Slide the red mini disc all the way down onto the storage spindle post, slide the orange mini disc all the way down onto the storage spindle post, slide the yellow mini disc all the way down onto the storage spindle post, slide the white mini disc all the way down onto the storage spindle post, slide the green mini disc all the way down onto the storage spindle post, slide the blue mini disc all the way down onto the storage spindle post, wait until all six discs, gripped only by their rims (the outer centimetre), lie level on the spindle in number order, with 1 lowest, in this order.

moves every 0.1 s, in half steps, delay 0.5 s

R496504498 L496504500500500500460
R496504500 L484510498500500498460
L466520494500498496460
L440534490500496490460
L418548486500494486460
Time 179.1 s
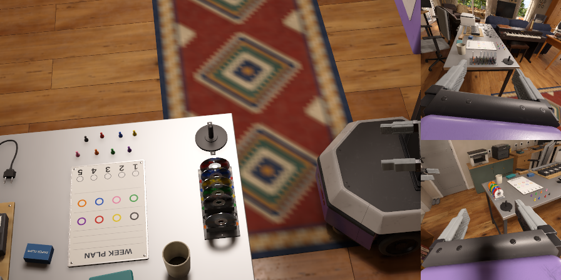C555 R522829607479526406402496520094e579784719 L585838482403520512513503599094e604753499

L400558486500492484500
L390564490500490482500
L386564496500490482500
L384564502500490482500
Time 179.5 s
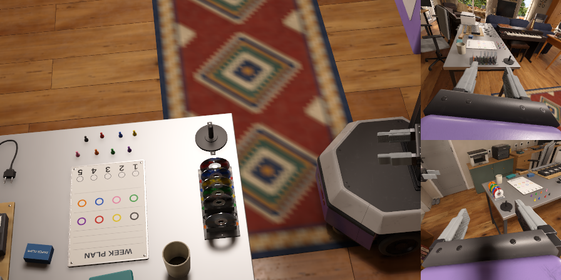C555 R522829607479526406402496520094e579784719 L581840481403522511512503599023e600755500

L392560508500490484500
L404554510500490486500
L418546512500492486500e490496532
L422544512500492486500e564440452
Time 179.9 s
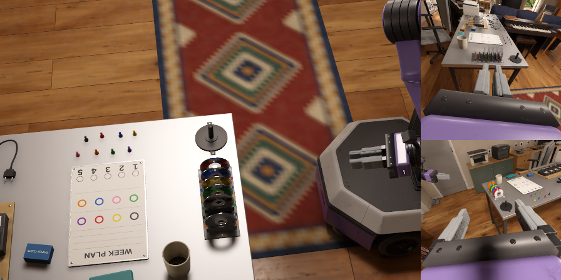C555 R522829607479526406402496520094e579784719 L563850479405531507508501600013e582763509

L414544516500492486500e612418396
L408546524502492486500e610438390
L400548532502492482500e568476428
L392552540500492480500e524500466
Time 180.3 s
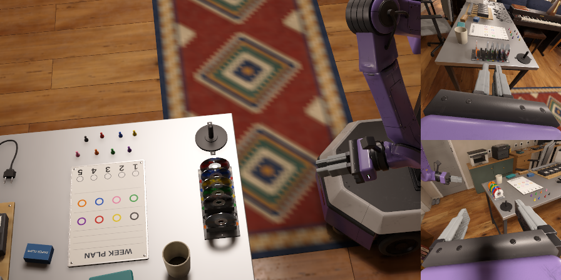C555 R521829608479526406402496520094e579784719 L545860481409540502503501600013e571771521

L388554548500492480500e500514484
L390554552500492480500e490522488
L396550554500490482500e488526488
L404546554500492484500e484528492
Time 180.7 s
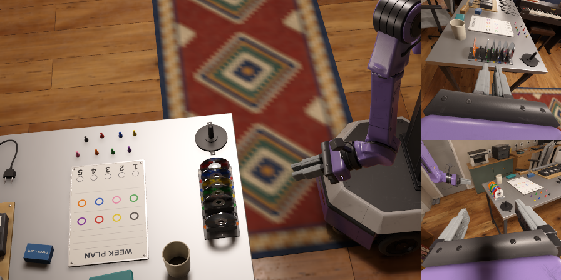C555 R522829607479526406402496520094e579784719 L532867484411546499498500600013e585762506

L420538550500494488500e482524498
L438530542500496492500e486518500
L462520526e496506500
L482512512500500498500e504496498
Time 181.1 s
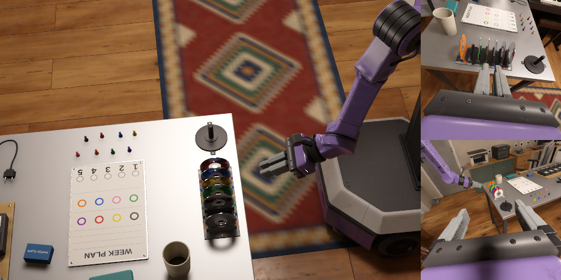C555 R521829608479526406402496520094e579784719 L513875492417555494493500600013e583767503

hold
hold
hold
hold
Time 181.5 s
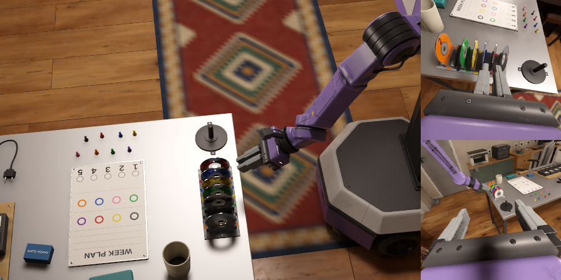C555 R521829608479526406402496520094e579784719 L502881500420560492490500599013e578773503

hold
L496506498
L494508498
hold
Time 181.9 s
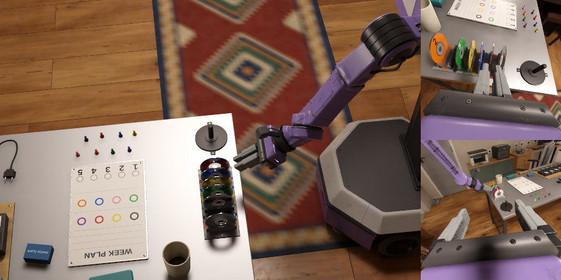C555 R522829607479526406402496520094e579784719 L501881500420560492490500600013e578773503

hold
hold
hold
L484514498e508502488
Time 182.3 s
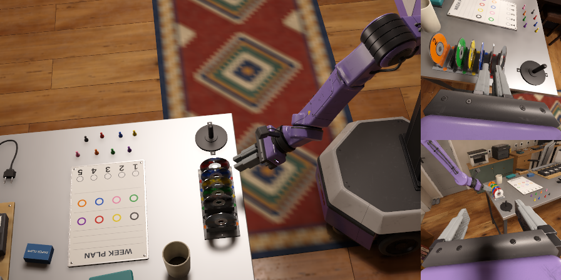C555 R522829608479526406402496520094e579784719 L501881500420560492490500600013e578774503

L470524498e506518478
L460532496e506530470
L462530496e506528472
L474522496
hold
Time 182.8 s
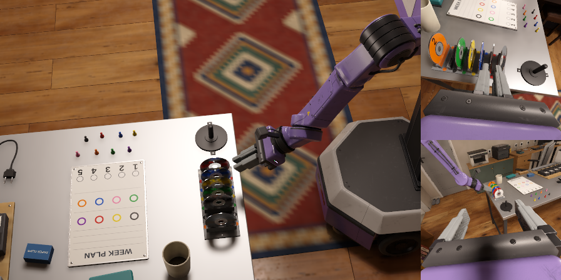C555 R522829608479526406402496520094e579784719 L501881500420560492490500600013e578774503

L494504500
hold
hold
L496504498500500500487
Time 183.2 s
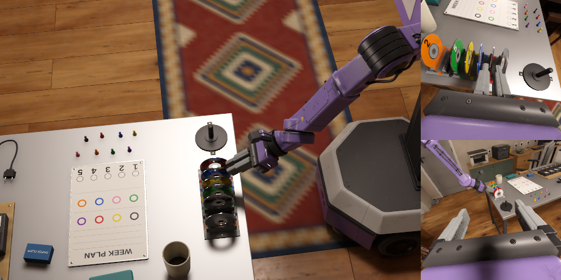C555 R521829607479526406402496520094e579784719 L495886499421560492490500600013e577781499

hold
hold
hold
hold
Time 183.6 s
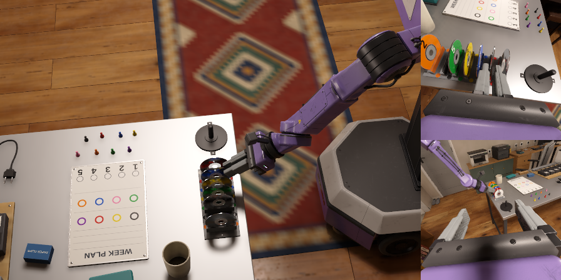C555 R522829608479526406402496520094e579784719 L494886499420560492490500600013e577782499

L496504498
hold
hold
L496500498
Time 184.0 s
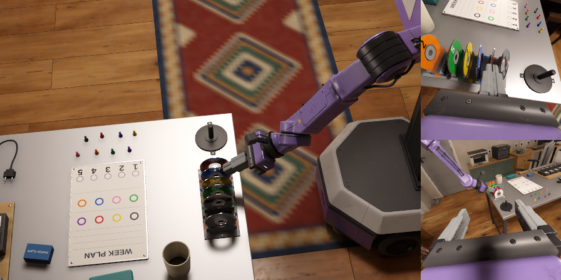C555 R522829608479526406402496520094e579784719 L494886500420560492490500600001e577782499

L498472498e532466482
L498442498502500500500e548448476
L498424498510496502500e566446460
L498426500520492506500e576458448
L498434504532486510500
L496442506538484512500e580492436
L496448516542482512500e578504438
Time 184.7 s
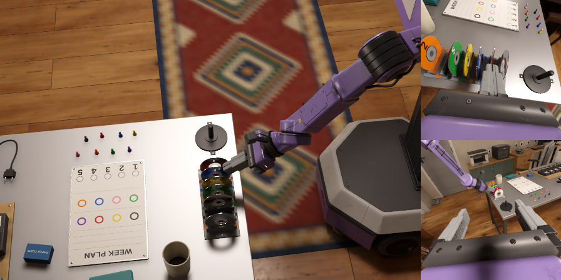C555 R521829607479526406402496520094e579784719 L494882499420560492490499600001e579779497

L494452524542482514500e570510446
L494462536542482514500e558520454
L492474546542482514500e548534456
L492490552542482512500e536544460
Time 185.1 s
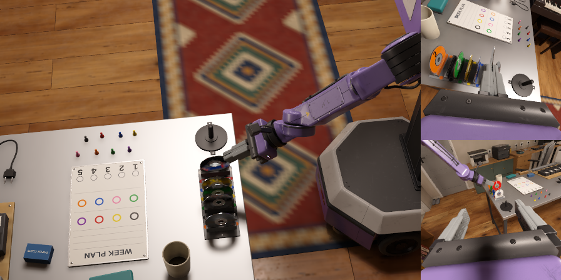C555 R522829608479526406402496520094e579784719 L495869500418557496484483597001e590775489

L492502556542480512500
L494512556542480514500e520562468
L494518558542482514500e512568474
L494520558542482514500e508574478
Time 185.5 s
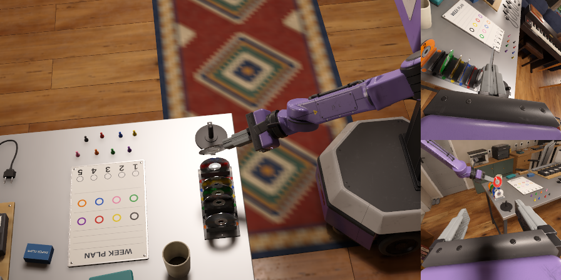C555 R522829608479526406402496520094e579784719 L494861505414550500476458588001e597780482

L494522558542482514500e504572484
L494526558542482514500e502574488
L494530556542482514500e496576494
L494534556542482514500e496576502
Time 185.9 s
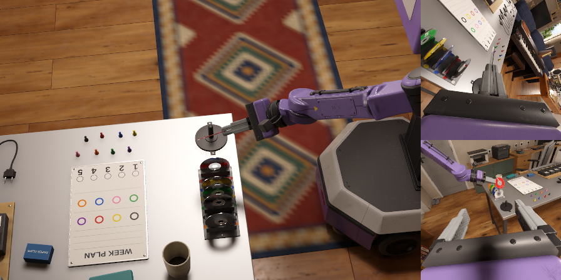C555 R522829608479526406402496520094e579784719 L494862517409542502471434569001e597790478

L494538552542482512500e492574506
L496546548542482512500e498586508
L494550546542484512500e516612508
L496554536540484512500e538636510
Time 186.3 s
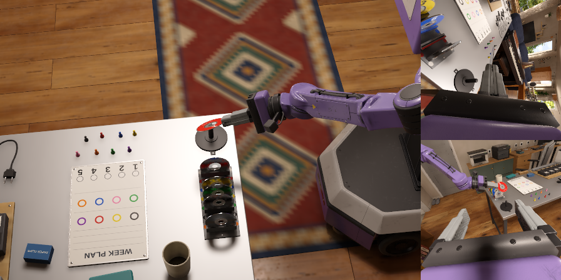C555 R522829607479526406402496520094e579784719 L493866526406535502470418549001e595802478

R496504498 L496554526538484512500e558652518
L498556514532484512500e570646526
L500558506524488510500e574630534
L500550500516492506500e564596530
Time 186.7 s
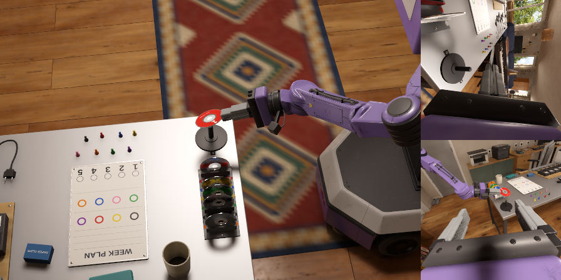C555 R522829608479526406402496520094e579784719 L492873536404527499473406521001e592818481

Le544554518
L498516498
hold
hold
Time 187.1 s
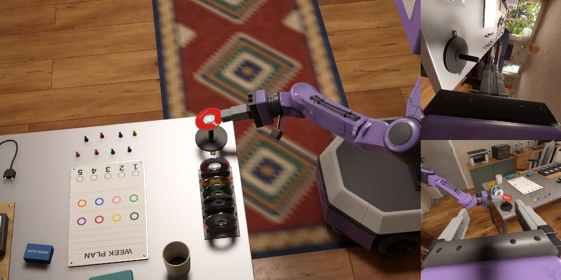C555 R522829607479526406402496520094e579784719 L492882538403522495478402501001e600843486

hold
hold
hold
hold
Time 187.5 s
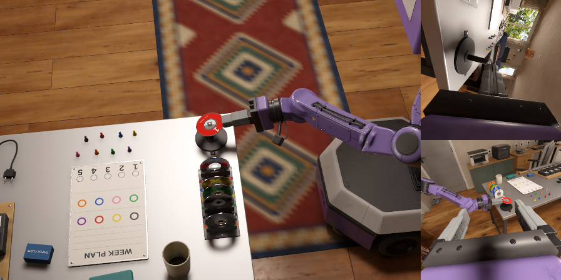C555 R522829607479526406402496520094e579784719 L492885538402521495479402499001e605850489

hold
L498506500
L498508498
L498518498e518510500
L496528498e526524510
L496546500e538546524
L498558500e546558536
L496564502500500500500e546556540
L496550500e542544534
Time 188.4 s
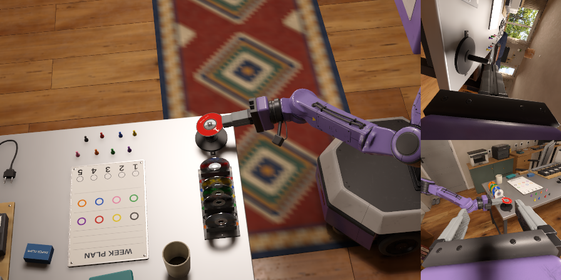C555 R522829607479526406402496520094e579784719 L492885538402521495479402499001e605851489

L496530500e530524518
L498516498
hold
hold
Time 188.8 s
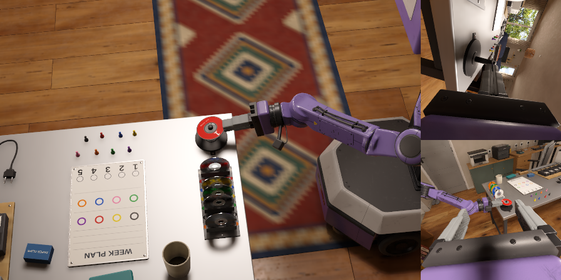C555 R522829607479526406402496520094e579784719 L493892538402521495479402499001e611860496

hold
hold
L496506500
L496506500500500500514
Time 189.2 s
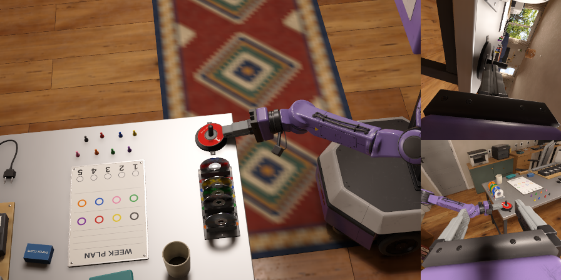C555 R522829608479526406402496520094e579784719 L492897538402521495480402499001e613863499

L496504500500500500511
hold
L498504500
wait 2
L504504500
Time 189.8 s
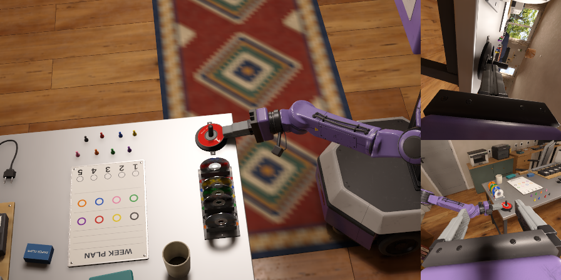C555 R522829607479526406402496520094e579784719 L492897538402520495480402499014e613863499

L518502500
L532498492494502498500
L542494476480508494500
L540490458468512490500
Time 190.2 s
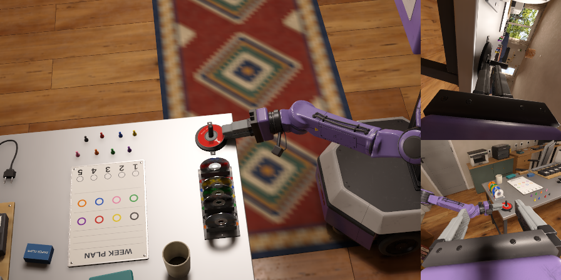C555 R522829607479526406402496520094e579784719 L492897538402520495480402499012e613863499

L530488442462516488500
L516486430460516488500
L508486424460518488500
L504488424460518488500
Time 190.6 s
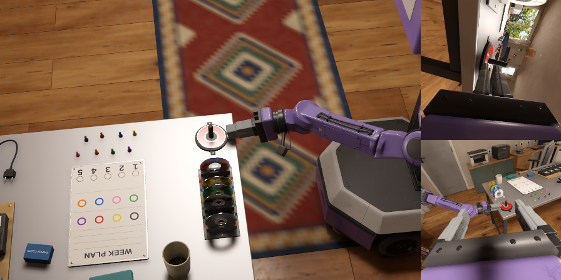C555 R522829607479526406402496520094e579784719 L497896537402521495478402503012e616861496

L502486424460518488500
L502486424458516488500
L502486422460516488500
L504486424460518488500
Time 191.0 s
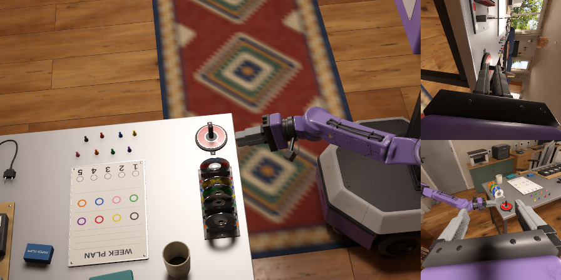C555 R522829607479526406402496520094e579784719 L502893526404528499473408527012e619850484

L502486422460518488500
L502486424460518488500
L502488422460516488500
L502486422460516488500
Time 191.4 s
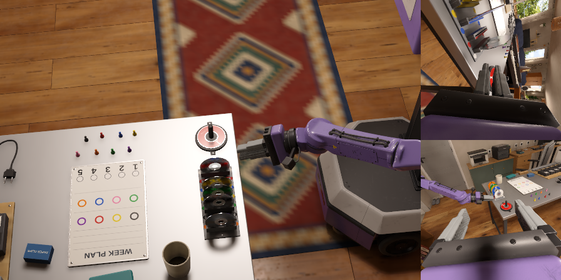C555 R522829607479526406402496520094e579784719 L503890513406535501471419551012e620838476

L502486422458516488500
L502484422458516488500
L502486424460516488500
L500486424460516488500
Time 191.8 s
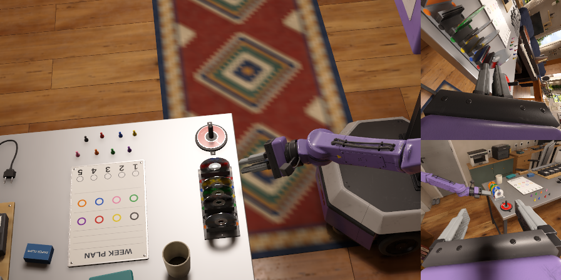C555 R522829607479526406402496520094e579784719 L504887500409541502472436572012e622828472

L498486422460518488500
L496488422458518488500
L492490422458518488500
L482502428460516488500
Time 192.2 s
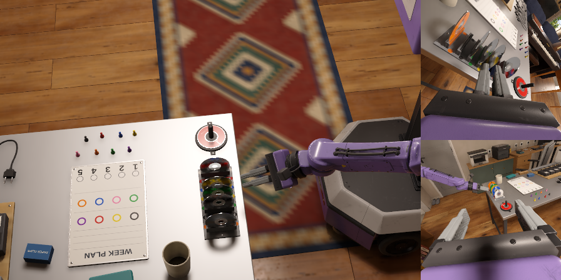C555 R522829607479526406402496520094e579784719 L506884487412548499476458587012e623820470

L466514440464514488500
L454526458474510490500
L450530476484506494500
L460526488
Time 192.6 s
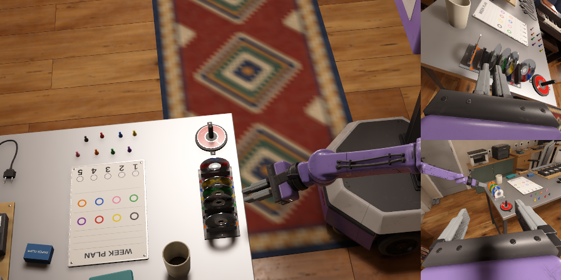C555 R522829607479526406402496520094e579784719 L506882474416553496484482597012e624816469

hold
hold
hold
hold
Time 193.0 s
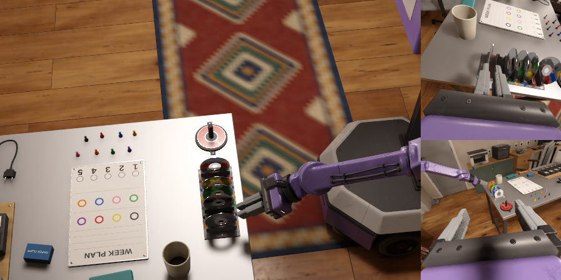C555 R521829607479526406402496520094e579784719 L499886466418557492490500600012e617817470

hold
hold
hold
L496502494
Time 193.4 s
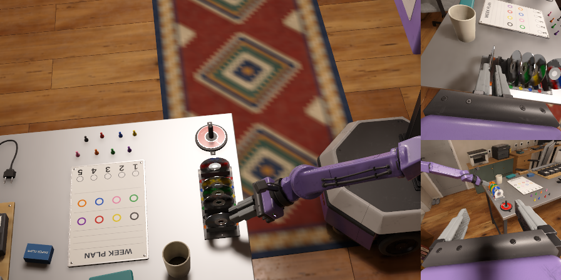C555 R522829607479526406402496520094e579784719 L498887466418557492490500600012e615819471

hold
hold
hold
L496502496500500500488
hold
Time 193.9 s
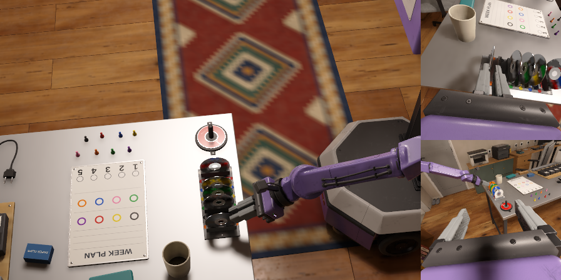C555 R522829607479526406402496520094e579784719 L498887465418557492490500600012e615819471

hold
hold
hold
hold
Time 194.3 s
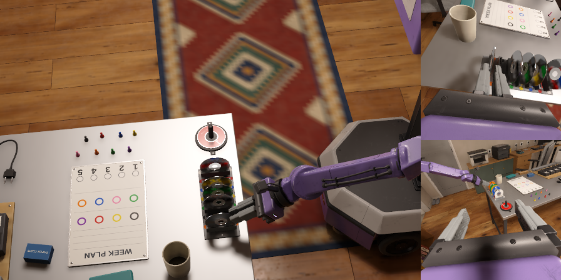C555 R522829607479526406402496520094e579784719 L498887465418557492490500600001e615819471

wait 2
L496498496e522496494
L496472498
L496440498502500500500
L496416500512496502500
L498410506522492506500
L496418520534488508500
L494430536538484512500
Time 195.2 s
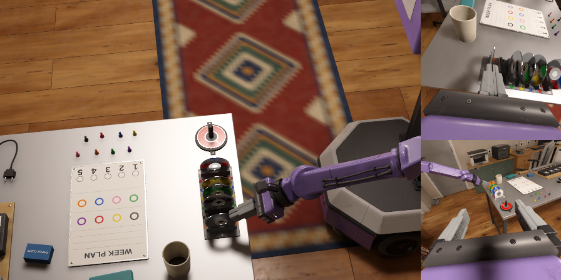C555 R521829607479526406402496520094e579784719 L498886465418557492490500600001e615819471

L492452556542482512500
L490474572542482512500
L490494582544482512500
L490506586544484512500
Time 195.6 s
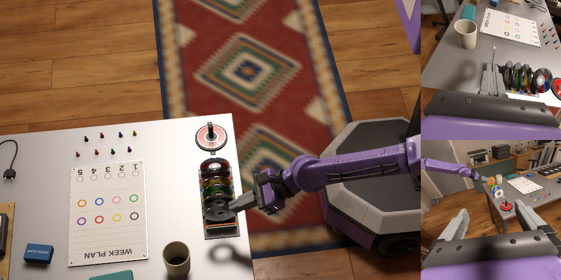C555 R522829607479526406402496520094e579784719 L498872466417556494487492599001e620814469

L490514588544482512500
L490516588544482512500
L490518588544482514500
L490518588544482514500e498532506
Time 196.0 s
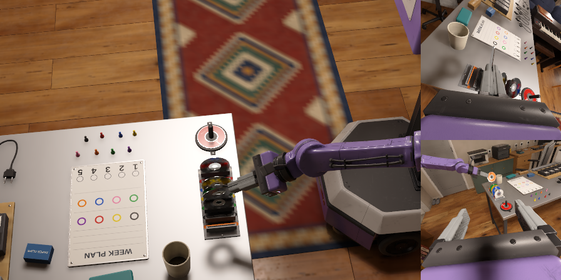C555 R522829607479526406402496520094e579784719 L497864476414551498478468592001e621813469

L490518590544482514500e496538508
L490516590544482512500e494542510
L490516588542482512500
L490516590542482512500
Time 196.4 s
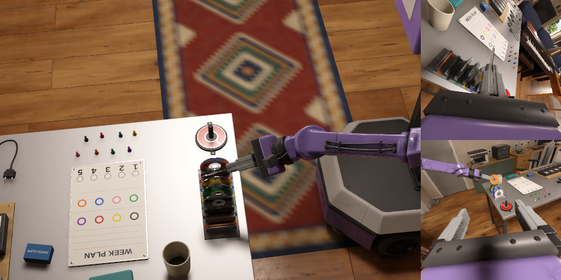C555 R522829607479526406402496520094e579784719 L496866491410545501473444578001e619817470

L490518590542482512500
L490520590544482512500
L490524590544482512500
L490532588544482512500
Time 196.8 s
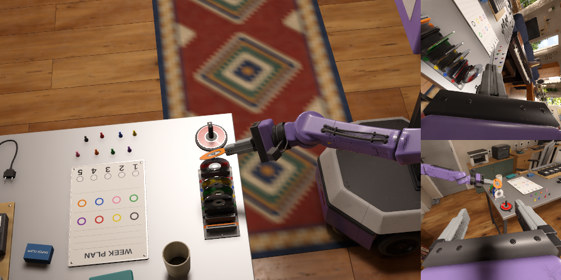C555 R522829607479526406402496520094e579784719 L495868506407537502471424558001e615825472

L490544582542482512500e490578550
L492556570540482512500
L494564548532484510500
L496562528522490508500
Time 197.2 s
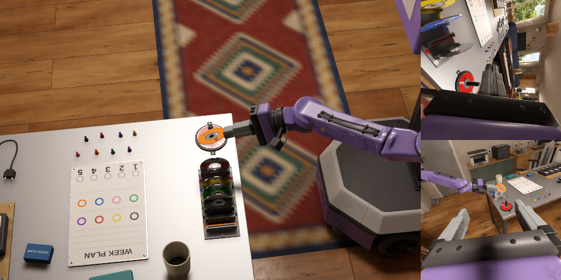C555 R522829607479526406402496520094e579784719 L493871522404530500472410533001e610836478

L498544512512494504500
L498524504
L498510502502500500500
hold
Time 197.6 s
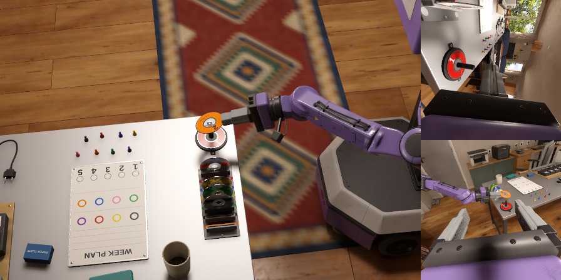C555 R522829607479526406402496520094e579784719 L492878535403523496477403507001e607850488

hold
L498508500
L498512500
L498522500
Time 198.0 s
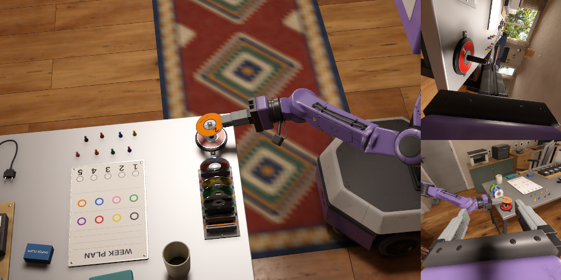C555 R522829607479526406402496520094e579784719 L492884538402521494479402499001e607854491

L498530500
L498544502e520520510
L498552502e530536524
L496554500e538544530
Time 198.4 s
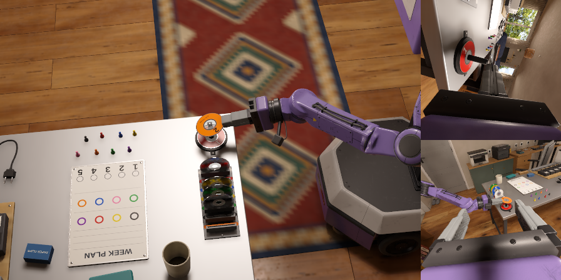C555 R522829607479526406402496520094e579784719 L492885538402521495479402499001e607854491

L496544500e538538528
L498530498
hold
hold
